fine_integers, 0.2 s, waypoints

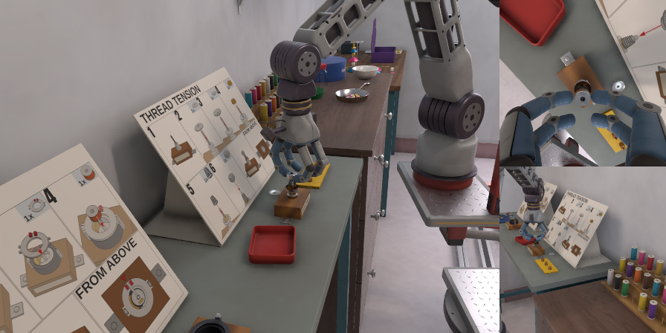R 732 313 73, 0 0 -100, 69 -73 0, 23, tips 18 -20 130, 18 19 131, -18 19 131, -18 -19 130. Base. Camera 729 1150 484, 12 -90 -41, -99 -10 -7
73232,31287,7270,29152,11619,-67,2293,1849,-1958,13043,1843,1936,13085,-1842,1900,13050,-1842,-1852,13022,0,0,0

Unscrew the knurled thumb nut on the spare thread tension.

72876,32079,7272,31149,3949,-75,2302,1848,-1984,13036,1842,1957,13117,-1842,1858,12993,-1842,-1876,13035,-5,-13,4
